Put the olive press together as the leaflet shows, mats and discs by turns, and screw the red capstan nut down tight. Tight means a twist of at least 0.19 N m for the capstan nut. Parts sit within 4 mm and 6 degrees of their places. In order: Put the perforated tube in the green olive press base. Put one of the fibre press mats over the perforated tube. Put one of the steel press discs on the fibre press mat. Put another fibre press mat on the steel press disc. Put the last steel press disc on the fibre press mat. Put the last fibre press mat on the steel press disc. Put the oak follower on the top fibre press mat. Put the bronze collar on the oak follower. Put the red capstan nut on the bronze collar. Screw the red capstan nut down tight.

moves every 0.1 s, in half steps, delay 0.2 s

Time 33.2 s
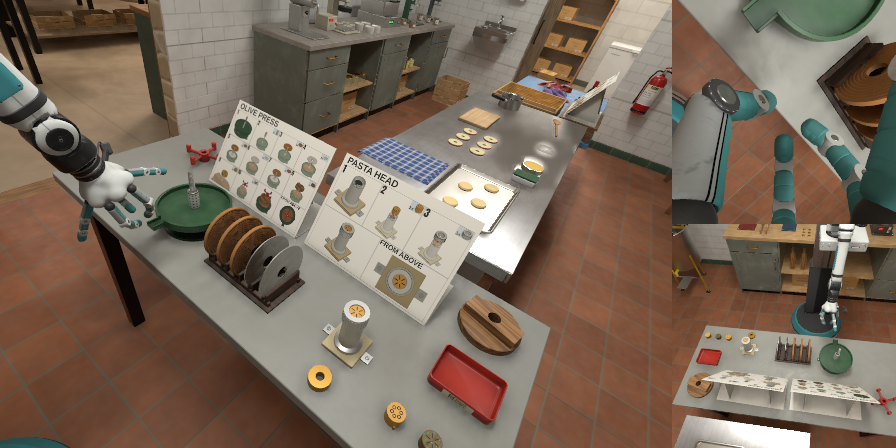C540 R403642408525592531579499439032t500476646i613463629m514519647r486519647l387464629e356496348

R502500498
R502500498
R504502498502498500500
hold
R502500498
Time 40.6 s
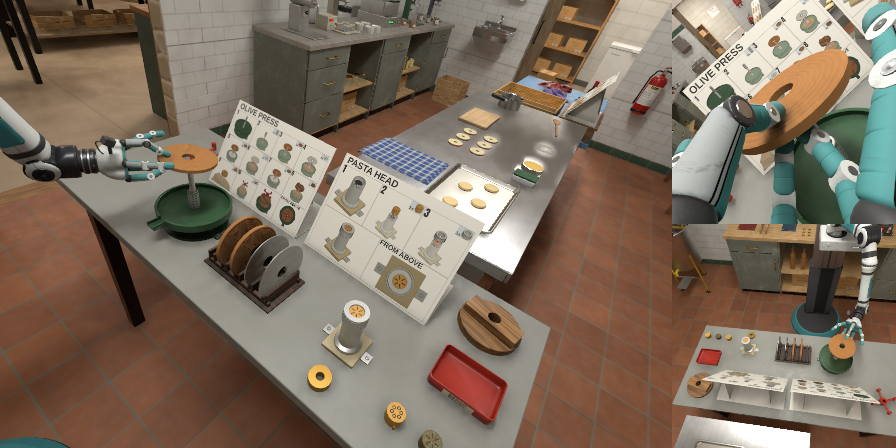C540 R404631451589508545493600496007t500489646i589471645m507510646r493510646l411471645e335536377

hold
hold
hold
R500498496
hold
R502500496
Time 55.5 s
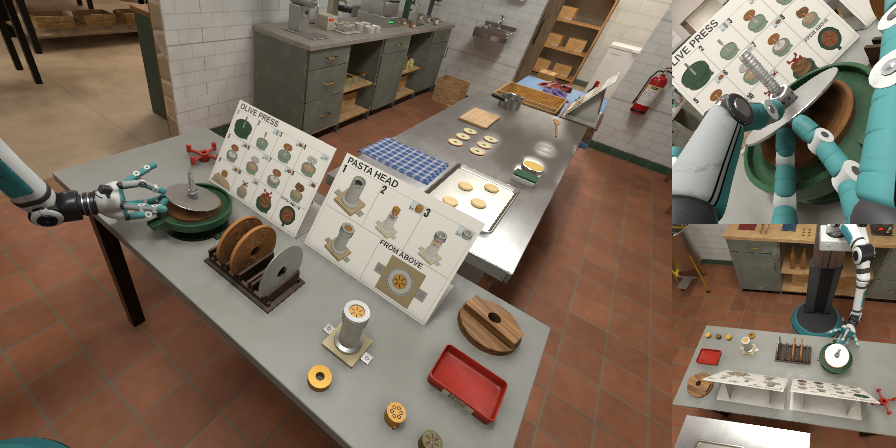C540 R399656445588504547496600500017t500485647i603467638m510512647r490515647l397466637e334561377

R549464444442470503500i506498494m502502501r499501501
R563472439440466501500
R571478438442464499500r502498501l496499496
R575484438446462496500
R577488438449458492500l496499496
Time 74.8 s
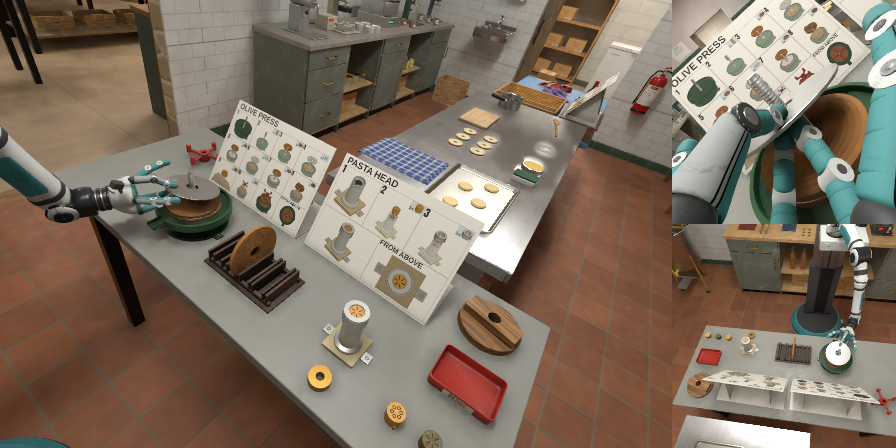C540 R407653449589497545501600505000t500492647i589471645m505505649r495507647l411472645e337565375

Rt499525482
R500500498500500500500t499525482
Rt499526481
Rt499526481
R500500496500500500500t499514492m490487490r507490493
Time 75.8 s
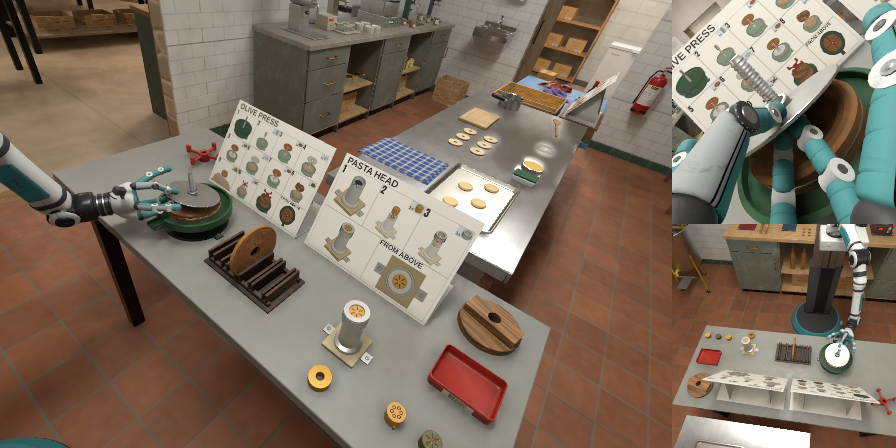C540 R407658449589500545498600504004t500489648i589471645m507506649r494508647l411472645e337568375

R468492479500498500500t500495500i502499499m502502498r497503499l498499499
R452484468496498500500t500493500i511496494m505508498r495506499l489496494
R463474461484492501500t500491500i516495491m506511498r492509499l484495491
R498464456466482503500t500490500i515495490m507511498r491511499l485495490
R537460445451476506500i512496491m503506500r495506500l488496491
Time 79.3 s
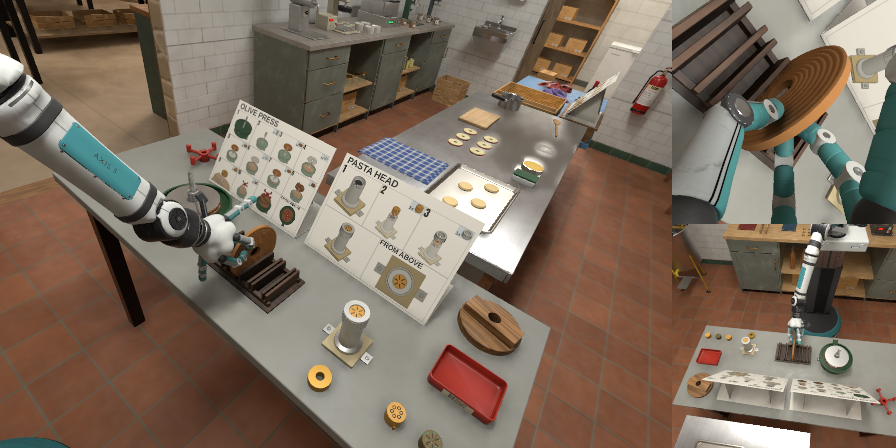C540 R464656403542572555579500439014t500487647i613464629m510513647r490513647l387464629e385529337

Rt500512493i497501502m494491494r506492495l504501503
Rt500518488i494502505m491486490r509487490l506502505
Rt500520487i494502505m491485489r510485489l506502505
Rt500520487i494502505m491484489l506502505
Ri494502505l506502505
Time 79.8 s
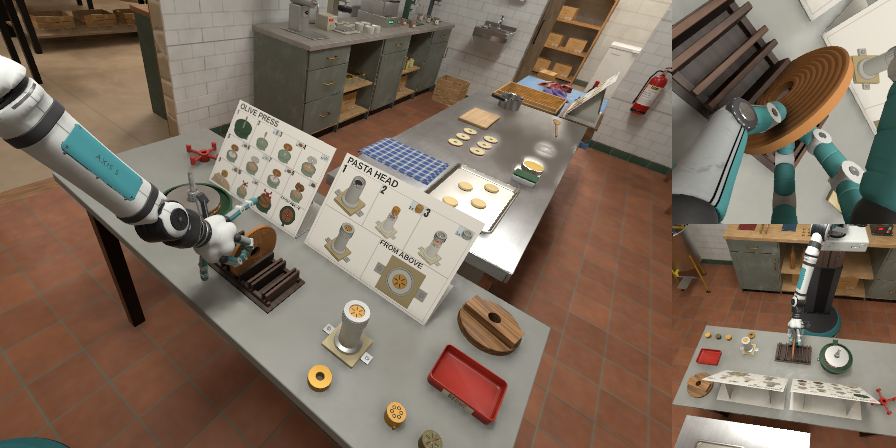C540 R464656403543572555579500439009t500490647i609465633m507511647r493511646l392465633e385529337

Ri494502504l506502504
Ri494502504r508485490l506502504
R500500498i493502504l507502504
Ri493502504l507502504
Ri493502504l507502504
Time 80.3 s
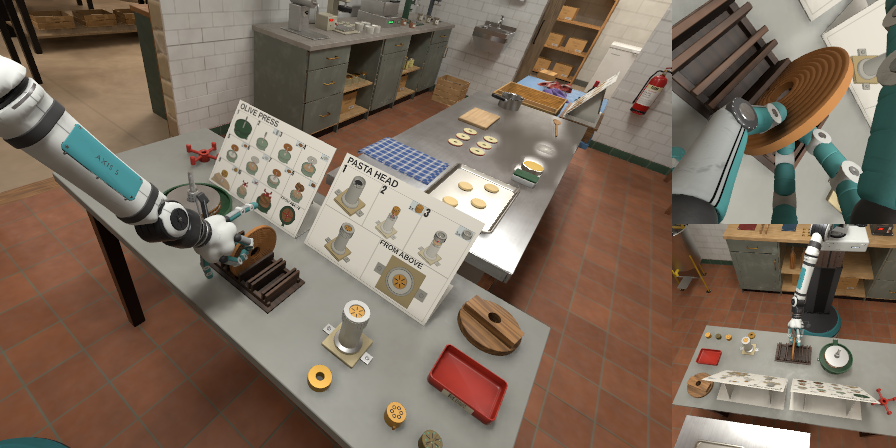C540 R464656403543572555579500439008t500490647i600468639m507511646r493511646l400468639e385529337

Ri493502503m492484489l507502504
hold
hold
R498488498
R498472498
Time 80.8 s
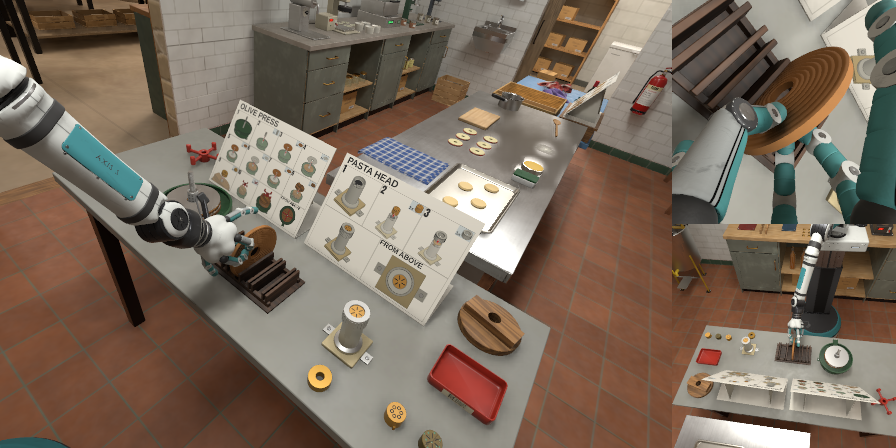C540 R464656403543572555579500439008t500490647i590471644m507511646r493511646l410471645e385529337

R500444498
R496424500504504502500
R485420509517512511500
R470428520528522520500i500500501m493483489r507485490
R459444531536528525500
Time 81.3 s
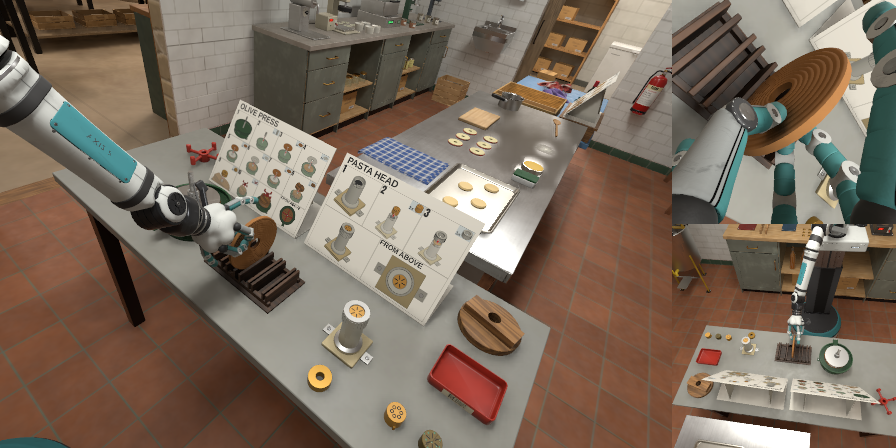C540 R463643403543571556578503437008t500490647i589471644m507511646r493511646l411471645e382517335

R451458536540532525500
R445470540542534526500
R442472545542534526500
R438476547540536523500
R434480551540536523500
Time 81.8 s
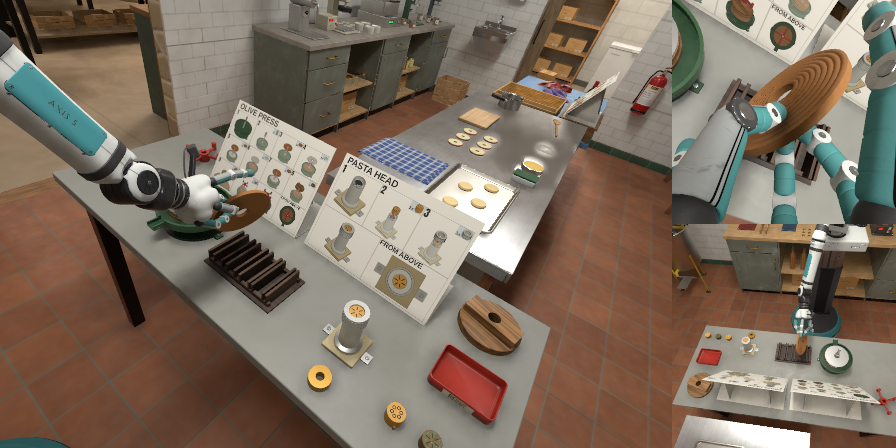C540 R453631412544561566556538427008t500490647i589471645m507511646r493511646l411471645e377510337

R427484554540536521500
R425484556541538517500
R423486558541538513500
R421490560541538511500m494483490r506485491
R421496562544538508500
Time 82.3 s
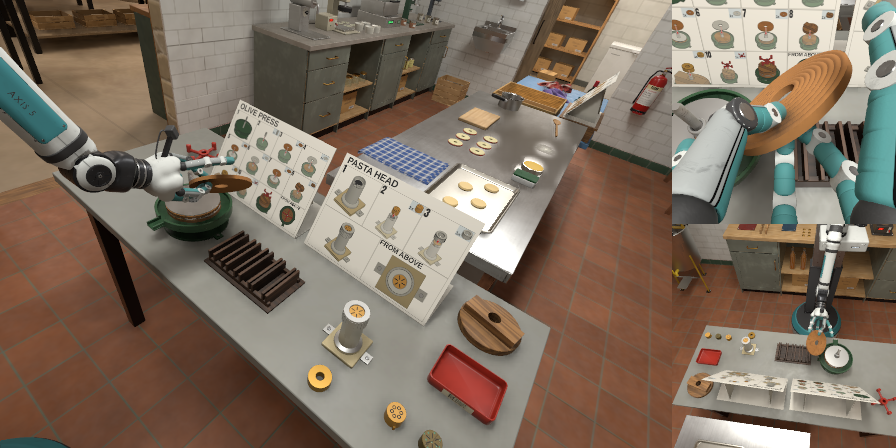C540 R435625426556545569521573435008t500489647i589471645m507510646r493511646l411471645e366507348

R421502562544538504500
R421510560544538502500
R425516558544536500500
R438530547542534499500
R455538532538528499500
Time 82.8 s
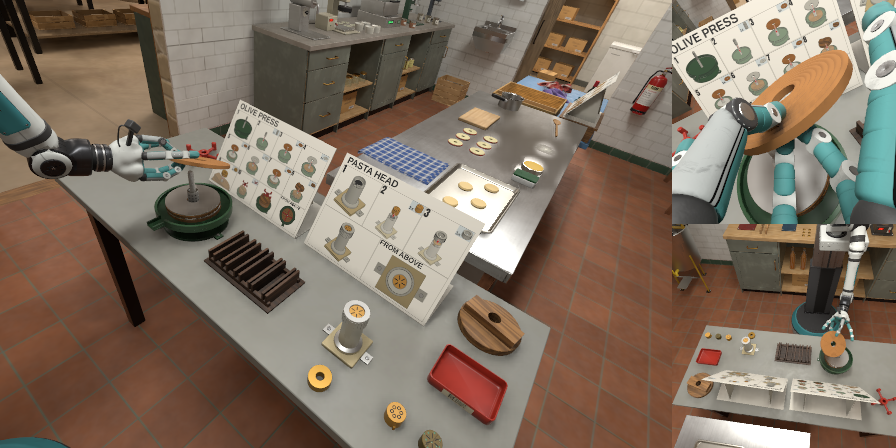C540 R415624443577524560497594466008t500489647i589471645m508510646r493510646l411471645e348517366

R472532520528520498500r505485491
R485520511516512497500
R494508503508506499500
R498504498
hold
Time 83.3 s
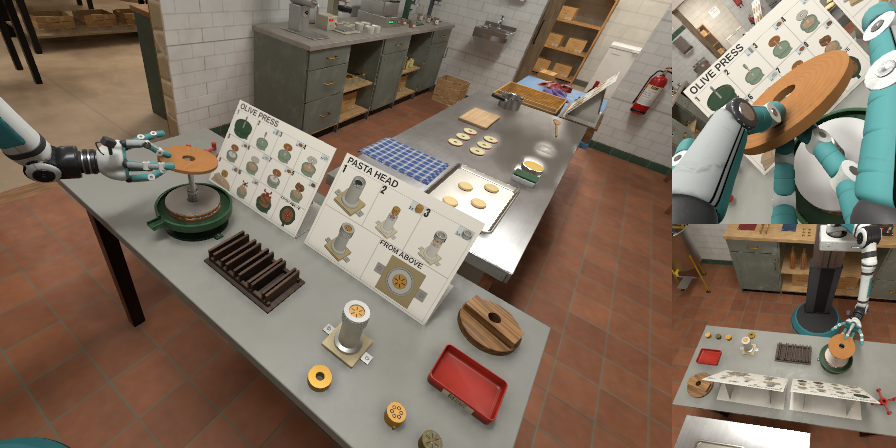C540 R404631451589508546493600496008t500489647i589471645m507510646r493510646l411471645e336536377

hold
R500508496t500521486m495484490r504485491
R500520496
R502542496502500500500
R502560498
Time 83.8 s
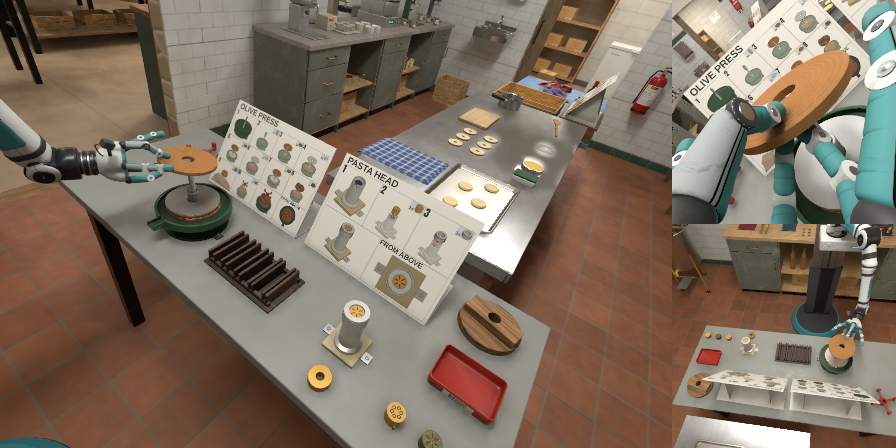C540 R404632451589507545493600497008t500489647i589471645m508510646r493510646l411471645e335538377

R500574496502500500500
R500576498
R500566498500500502500
R500550496498500506500
R500532496498498506500
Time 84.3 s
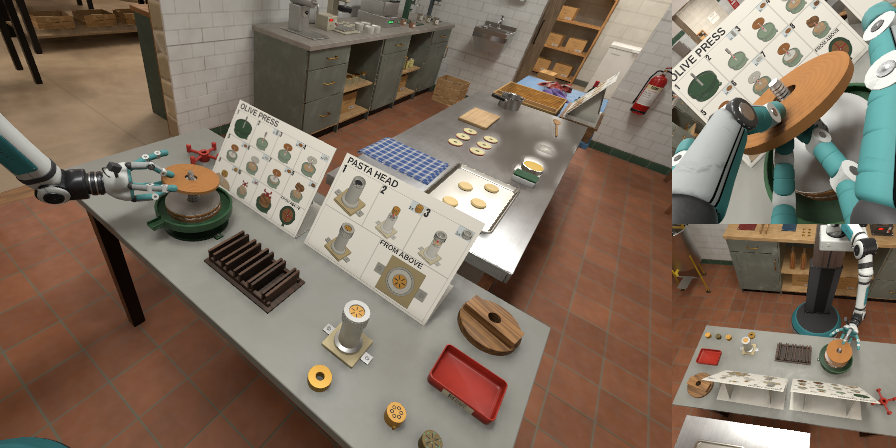C540 R405648451589507545493600498008t500489647i589471645m507510646r493510646l411471645e336554377

R500522498498498506500r503485492
R500512498
hold
hold
hold
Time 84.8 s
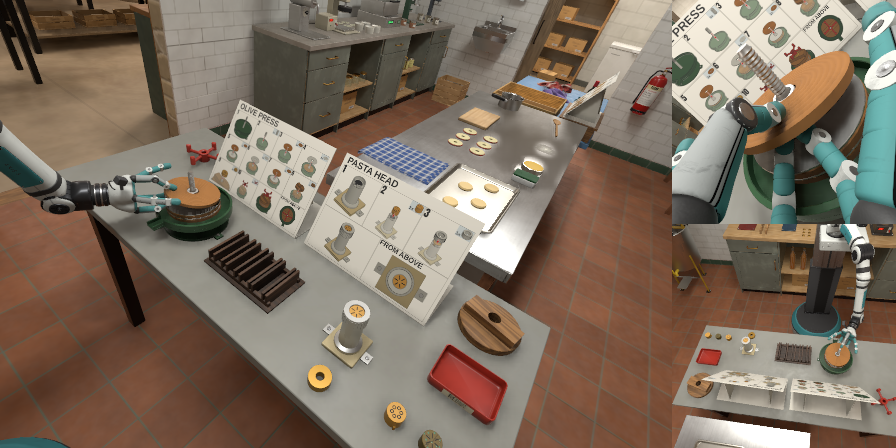C540 R405657451589512545489599496008t500489647i589471645m507510646r493510646l411471645e336560377

hold
Rt500517489m495488493r504489494
R498500496t500506497m499496498r501496498
R496498496t500499500m501500500r499500500
R494498496m501501500r499501500
R487498491t500500499
R475494484t500500499
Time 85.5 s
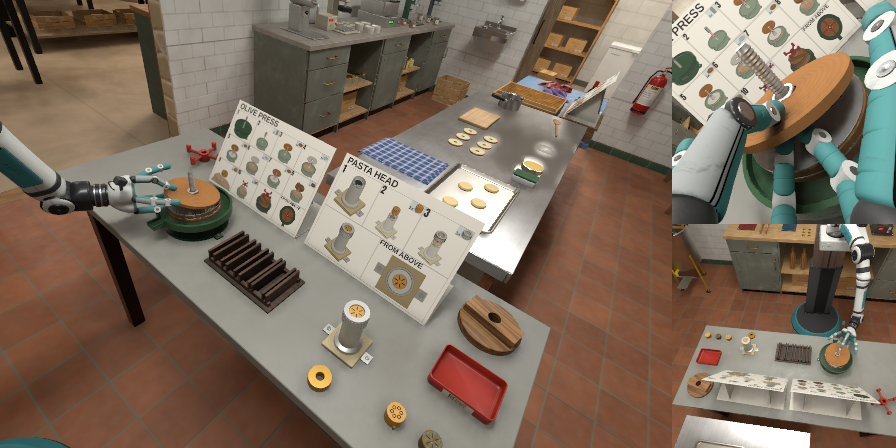C540 R404657451589512545489599496010t500487648i589471645m508511646r492511646l411471645e336560377

R456482474t500498499m502502499r498502499
R445470463496500500500t500492499i508497496m504506499r495506499l492498496
R459452458478494502500t500489499i513496492m506509500r493509500l487496492
R485436461455486504500t500489500i516495489m507510501r493510501l487496492
R512430453441482505500t500490500i515495489m507509501r493510501l487496491
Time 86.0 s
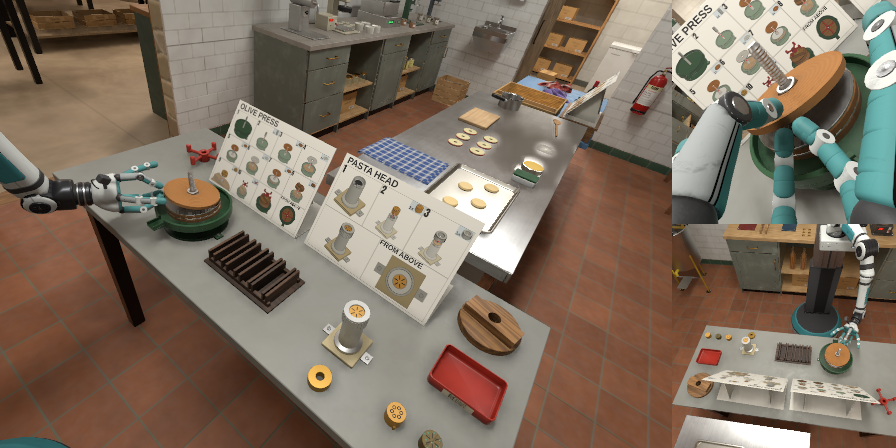C540 R396653446588512545489599495017t500483647i591470645m510513646r490514645l409470645e331552378

R527436444433478505500t500490500m507509501r493509501l489496491
R539442435429472506500t500490500i506498495m507509500r493509500l492497493
R550448430429468506500t500490500i503499497m507509500r493509500l495498495
R558456425433466505500t500489500m507510500r493510500
R565462423436462503500t500489500m507510500r493510500l498500499
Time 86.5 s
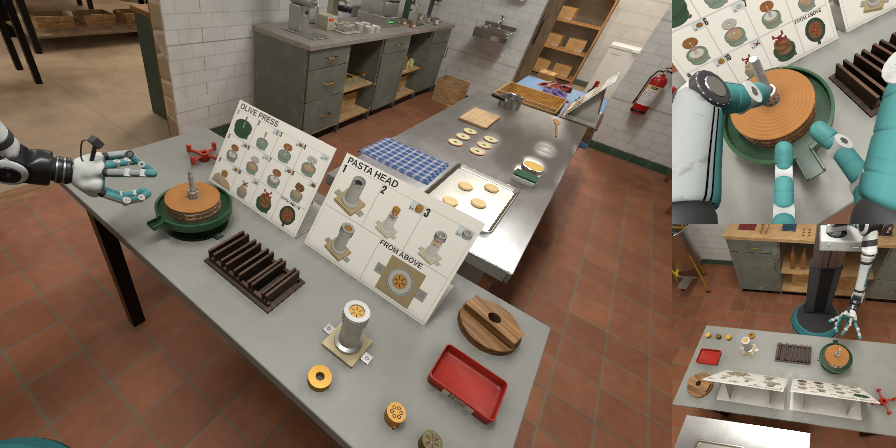C540 R399636432577544547492578439056t500465646i611464631m521529647r478529646l390464631e340511367

R569466419440456503500t500489500m507510500r493510500
R571468420442452503500t500489500m507509500r493509500
R573474420446450504500t500489500m507509500r493509500
R575478422448448504500
R577482424452444502500m502503500r498503500
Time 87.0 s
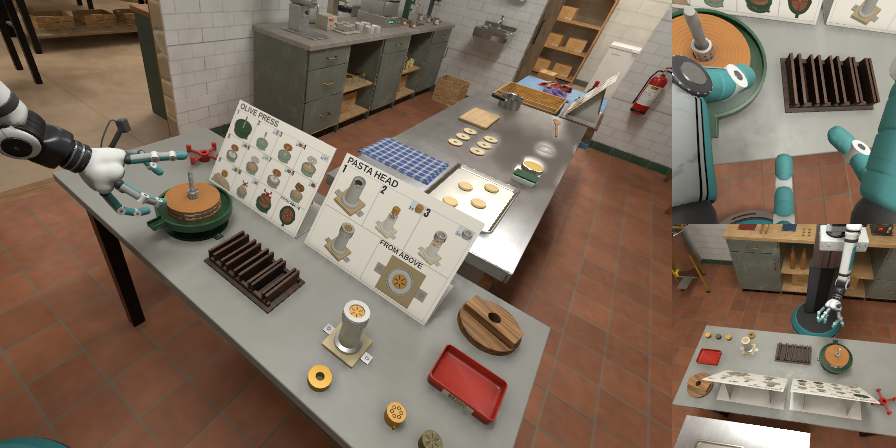C540 R414628413560569541519538409088t500449647i612463629m531542647r469542646l387464629e351494350

R576482426456440500500
R568488429462444501500
R559490439468450501500
R557494443472450504500
R565494437470442504500
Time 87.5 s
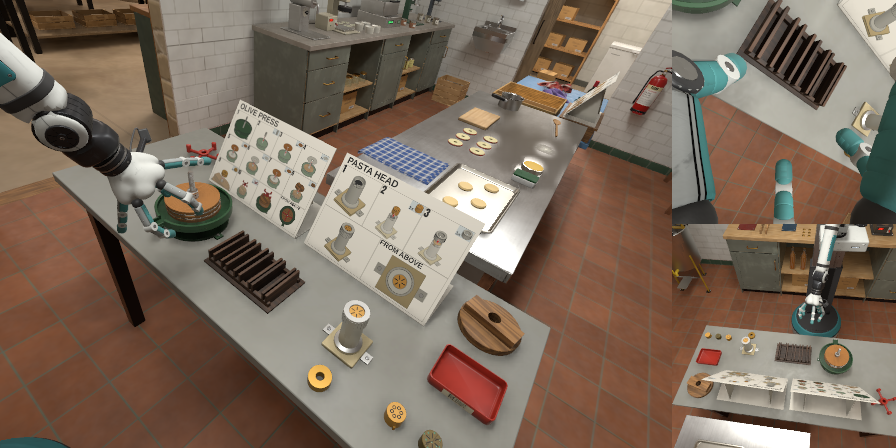C540 R433624394540586533564500423102t500442647i613463629m535547647r465548646l387464629e361489334

R572494434468436501500
R572496434470434502500
R572496434472432504500
R572498436471430506500
R571500438471430506500
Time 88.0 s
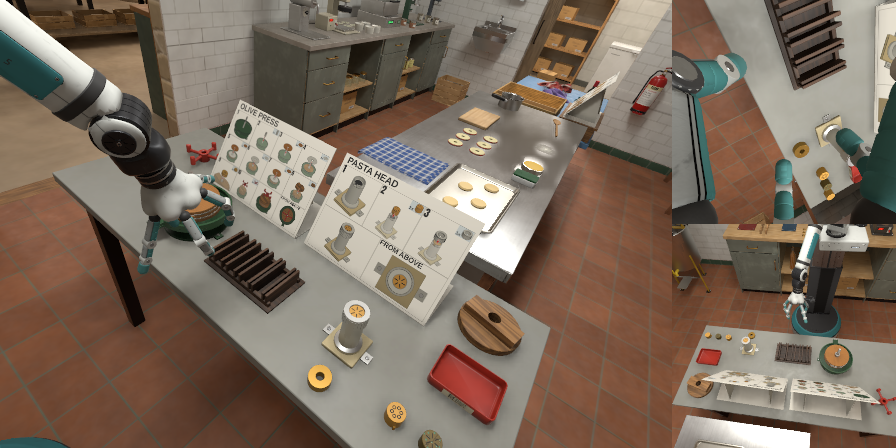C540 R450622377522594525594486470102t500441647i613463629m535547647r465548646l387464629e372493326

R571502440473430506500
R571504440477432506500
R567504445479438506500
R554504456484448505500
R537504469488464503500
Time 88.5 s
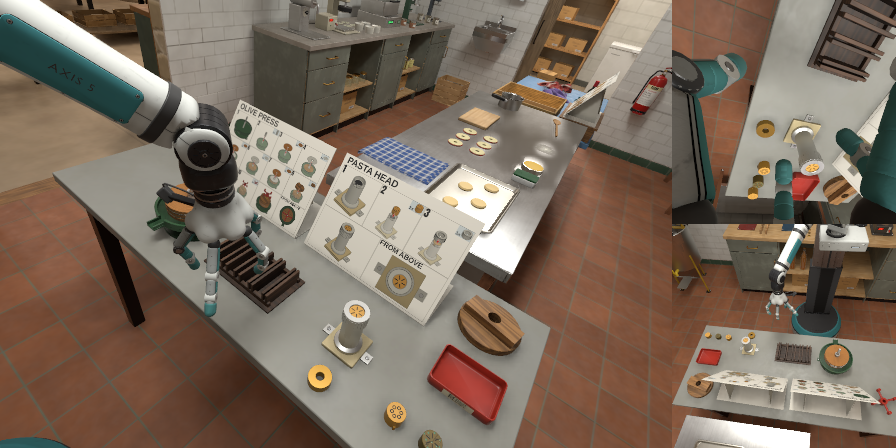C540 R469622360505599509593492537102t500441647i613463629m535547647r465548646l387464629e385508321

R522502482492480501500
R509500493496492500500
hold
R498500500
hold
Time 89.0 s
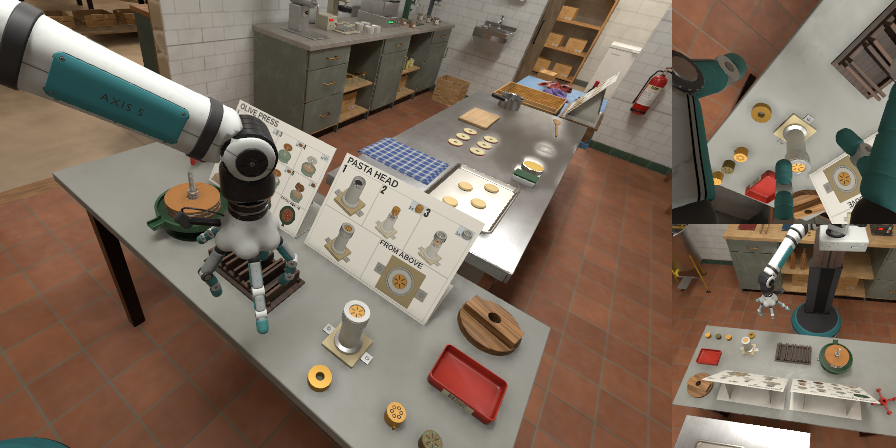C540 R478623352500600500578500563102t500441647i613463629m535547647r465548646l387464629e390520321

hold
R498500498
B502498500
B505495500
B510489500
B516484500
B521479500
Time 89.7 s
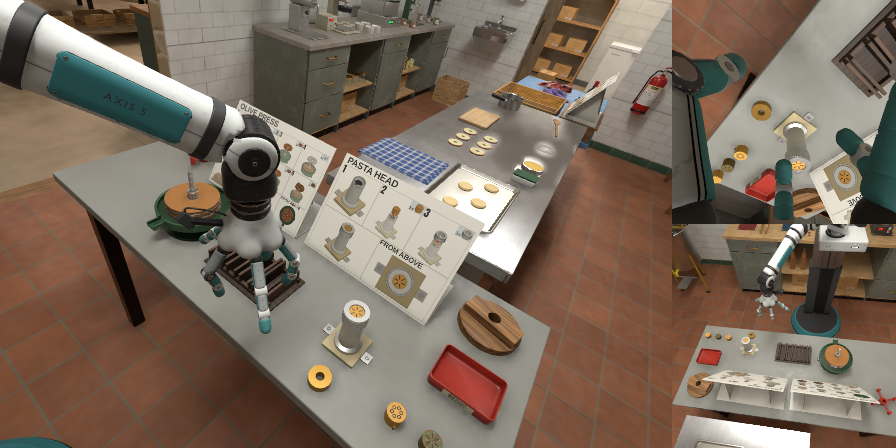C540 R480623353500600500578500562102t500441647i613463629m535547647r465548646l387464629e392520321

B525475500
B529470500
B534466500
B538462500
B541458500
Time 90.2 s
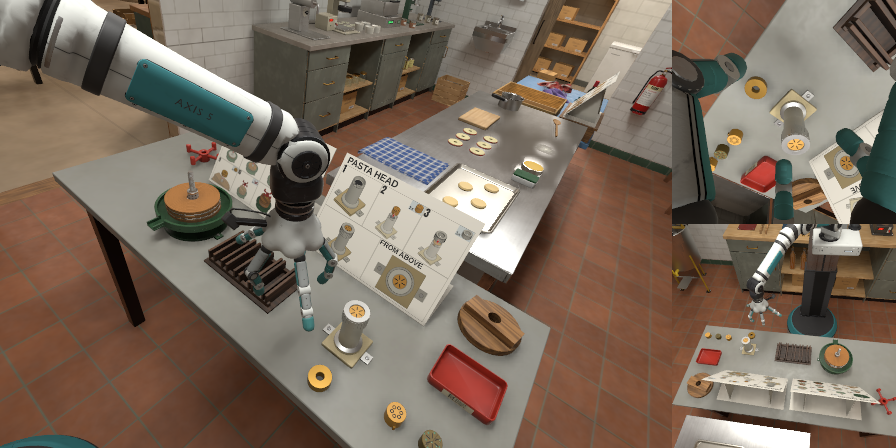C540 R498623356500600500578500562102t500441647i613463629m535547647r465548646l387464629e408520323

B543455500
B545453500
B548451500
B550450500
B550449500
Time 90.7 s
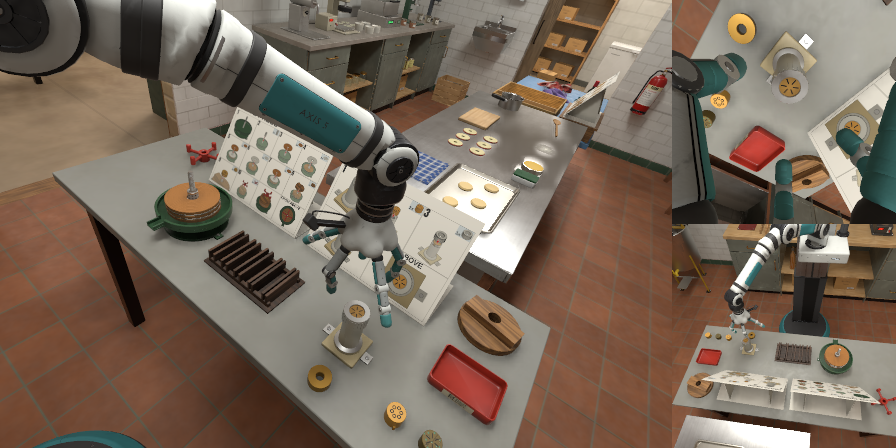C540 R534623361500600500578500562102t500441647i613463629m535547647r465548646l387464629e446520330

B550448500
B551448500
B551448500
B550449500
B548451501
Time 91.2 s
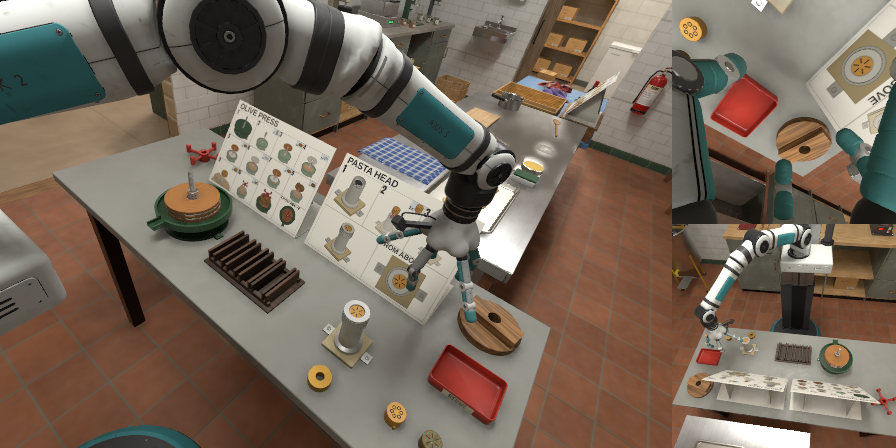C540 R573623368500600500578500562102t500441647i613463629m535547647r465548646l387464629e485520336

B546454500
B543456500
B540459500
B537462500
B533466500
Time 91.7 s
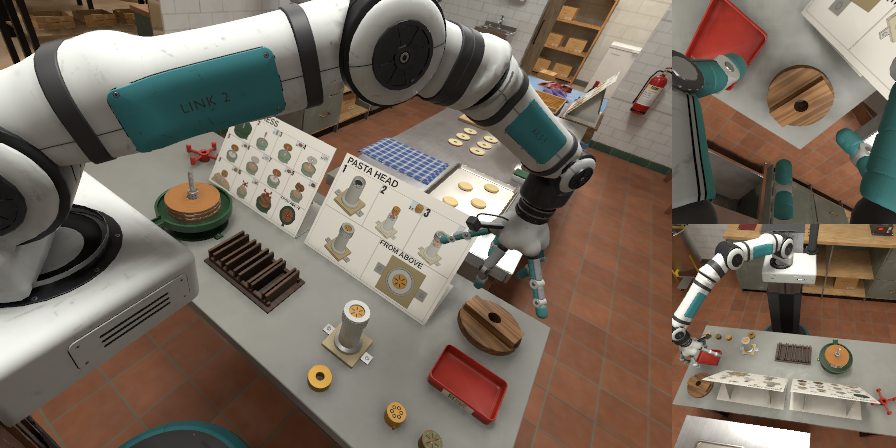C540 R607623374500600500578500563102t500441647i613463629m535547647r465548646l387464629e518520342

B529470500
B525475500
B520479500
B515484500
B510489500
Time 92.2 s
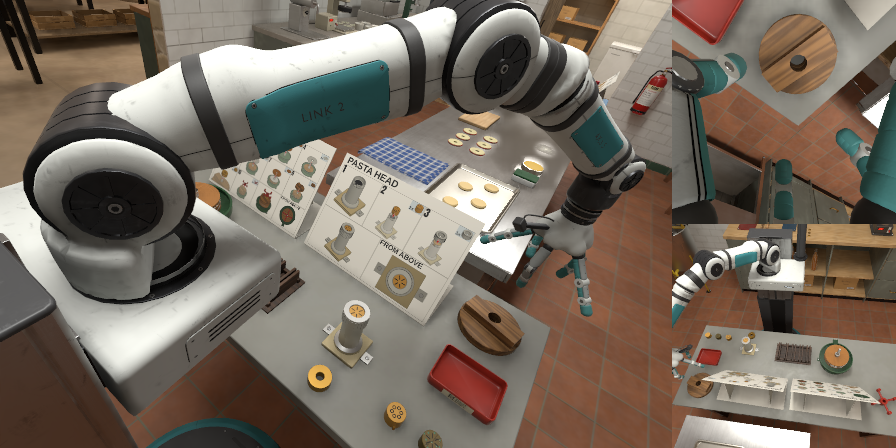C540 R626623377500600500578500562102t500441647i613463629m535547647r465548646l387464629e536520345

B506495500
hold
hold
hold
hold
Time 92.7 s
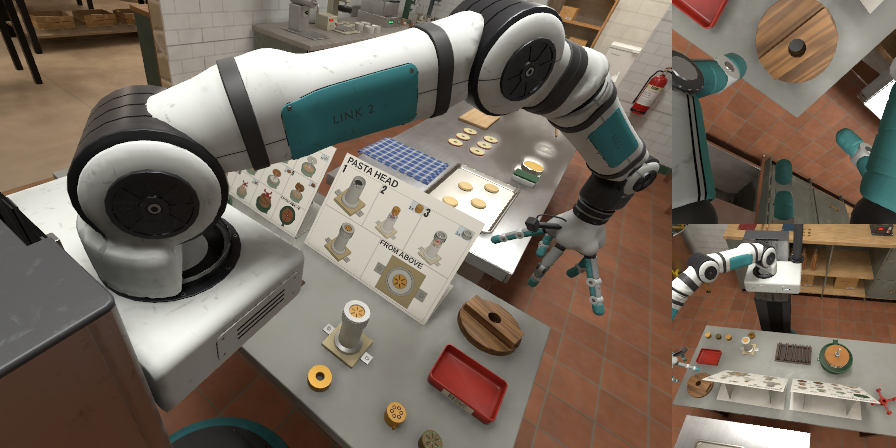C540 R631623378500600500578500562102t500441647i613463629m535547647r465548646l387464629e543520346

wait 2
R498502498
R498510498e500510500
R498524498e500524500
R498540500e500538500
R498550500e502546500
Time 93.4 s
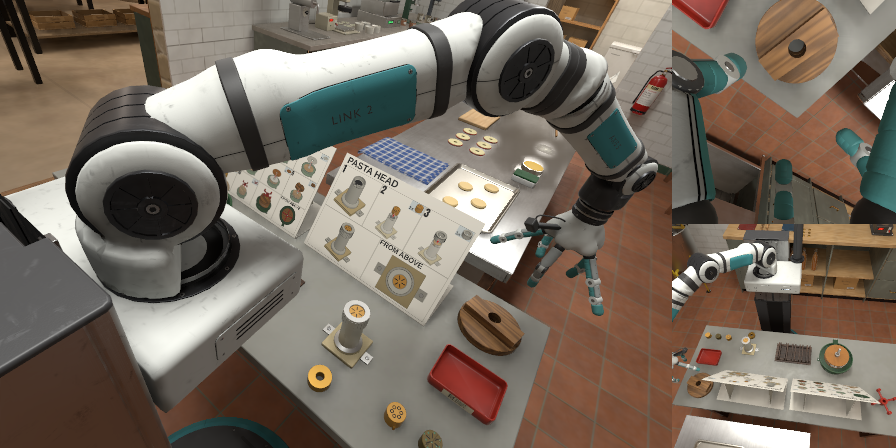C540 R631625378500600500578500562102t500441647i613463629m535547647r465548646l387464629e543523346

R498550500e502546500
R498544498e500542500
R498542498e500542500
R498542498e500542500
R498540500e500540500
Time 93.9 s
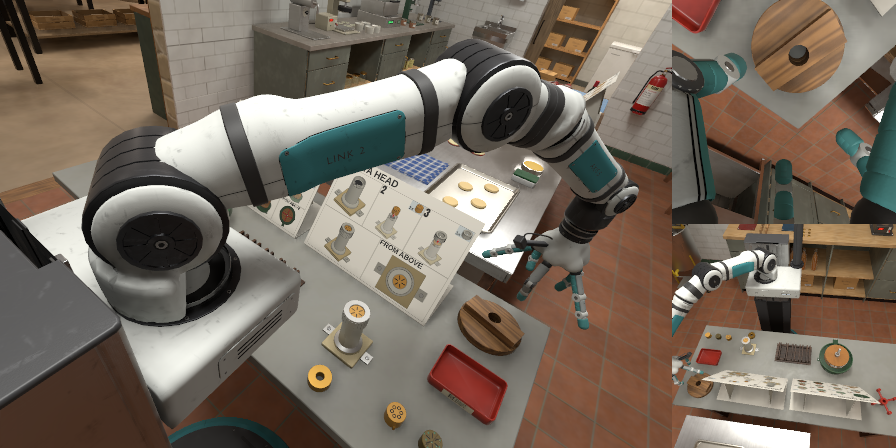C540 R631636378500600500578500562102t500441647i613463629m535547647r465548646l387464629e544532346

R498538500e500540500
R498536500e498540500
R498526498e498532500
hold
hold
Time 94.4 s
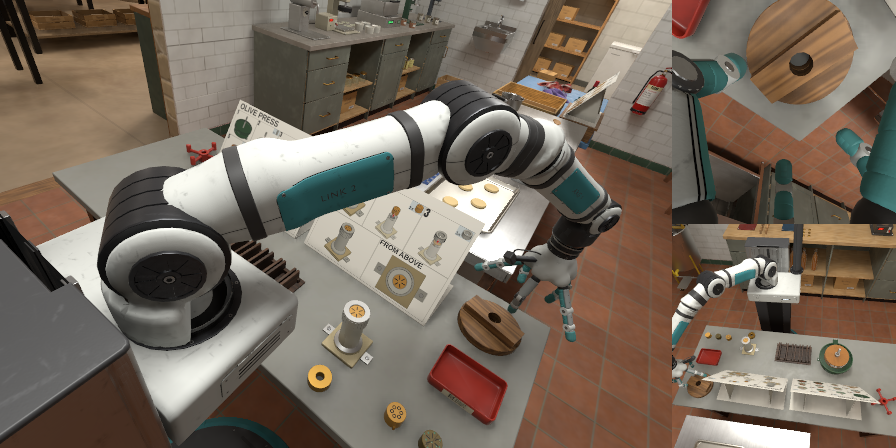C540 R631647378500600500578500562102t500441647i613463629m535547647r465548646l387464629e543545346

hold
R498504500
hold
R498502500t500502500m499498500r502498500
R498508502t500505500m497496500r503496500
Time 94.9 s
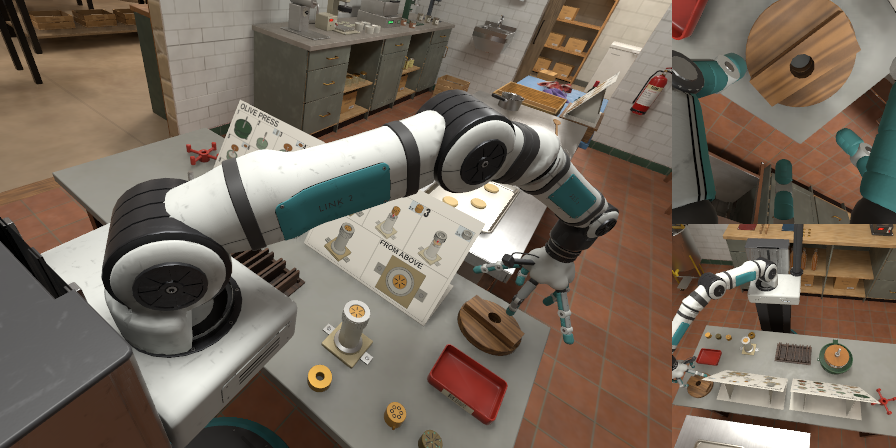C540 R631648378500600500578500562102t500441647i613463629m535547647r465548646l387464629e543545346

R496518506t500505500r503496500
R493536511t500505500m497496500r503496500
R489552515t500505500m497496500r503496500
R488568521t500505500m497496500r503496500
R488572523t500505500m497496500r503496500
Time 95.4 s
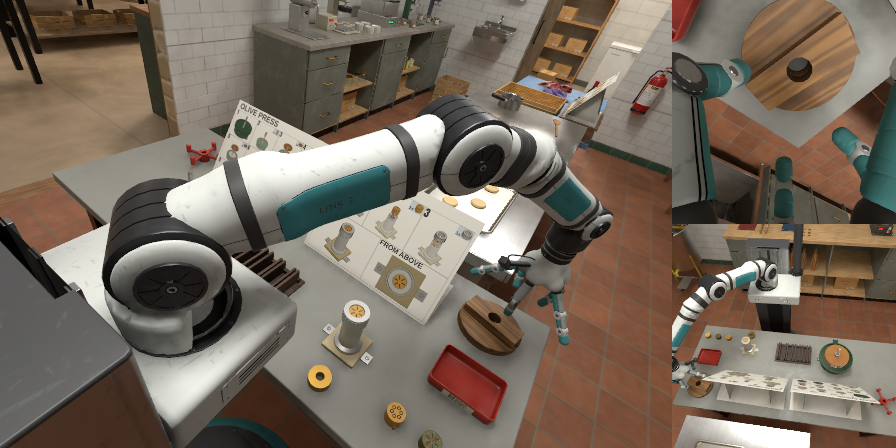C540 R631652379500600500578500562092t500447647i613463629m532544647r468544646l387464629e544547347

R489568517t500505500m497496500r503496500
R493558509t500505500m497496500r503496500
R496550504t500505500m497496500r503496500
R498544502t500505500m497496500r503496500
R498532500t500505500m497496500r503496500
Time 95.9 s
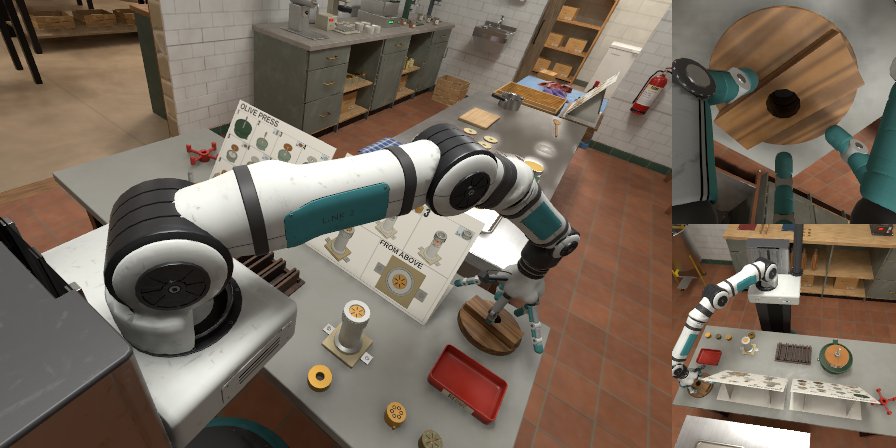C540 R628671384500600500578500562076t500455647i613463629m527537647r472538647l387464629e546560350

R498522500t500505500m497496500r503496500
Rt500505500m497496500r503496500
Rt500505500m497496500r503496500
R498500498t500502500m497496500r503496500
Rt500499500m497496500r503496500
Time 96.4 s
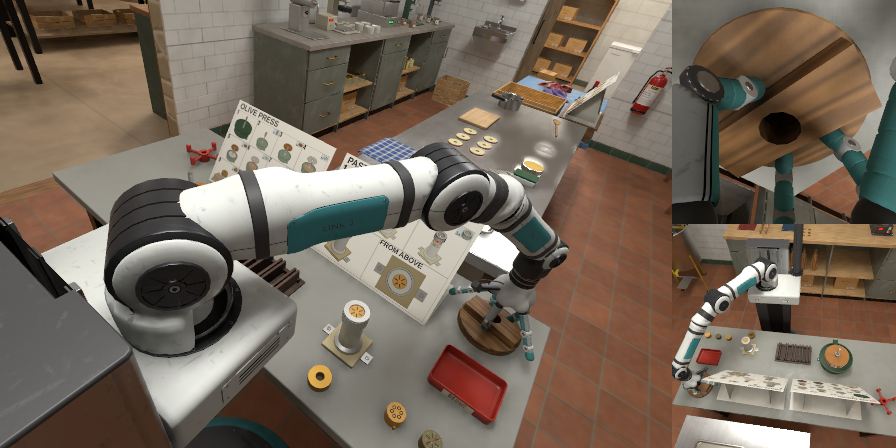C540 R628677384500600500578500562062t500463647i613463629m523532647r476532647l387464629e546564351

Rt500499500m499499500r503496500
Rt500508497i499500501m497495498r503496498l501500500
Rt500518493i495502504m491488494r508489495l503501503
Rt500526488i494502505m487482490r512483490l506502505
Rt500526488i494502505m487481490r512481490l506502505
Ri494502505m490481491r510481491l506502505
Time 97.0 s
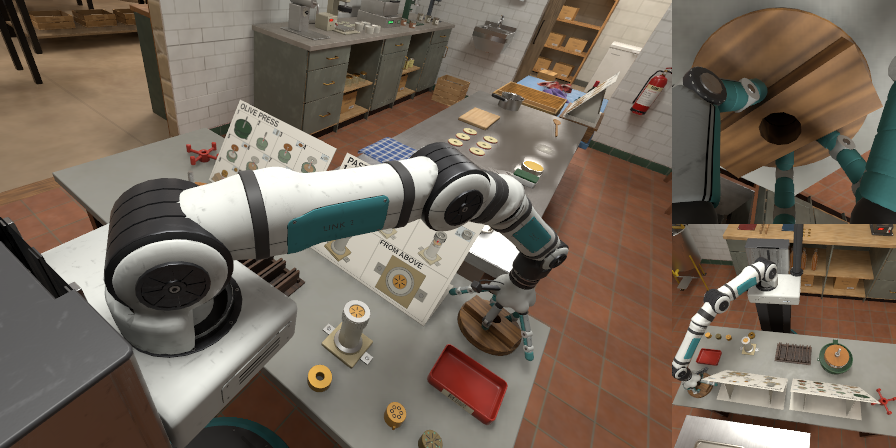C540 R628677384500600500578500562053t500465646i611464630m520528646r481528646l388464630e546564351

R500496498i494502505m492480491r507481492l506502505
R502486496i494502504r505481492l506502504
R507472493i494502504m493480491l506502504
R516452479i494502504m494480491l506502504
R515434461t500526487i493502504r504481492l507502504
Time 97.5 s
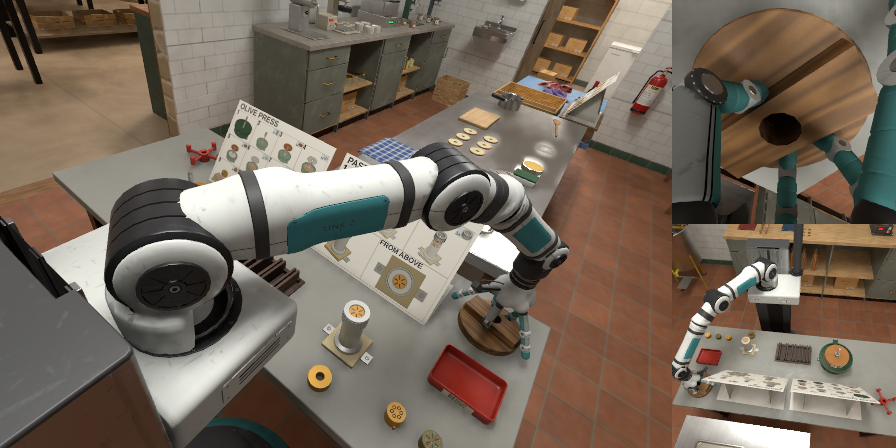C540 R628676384500600500578500563049t500466646i602467638m516528645r484528645l398467638e546564351

R495426443500498500500i493502504m495480491
R468426431
R450426424i495502502m496479491r504480492l504501502
R442422419
R438422421500498500500m496479492r503480493l504501502
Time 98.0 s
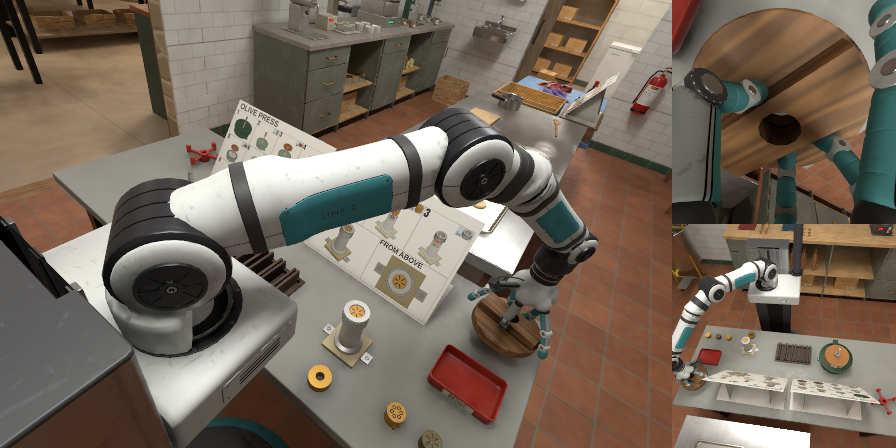C540 R628661373500600500577500563049t500466646i592470644m516527645r484527645l406470643e544547344

R432422428
R418426443500498502500
R403430462m497479492r502480492
R393440489498496502500
R384452515m498479492
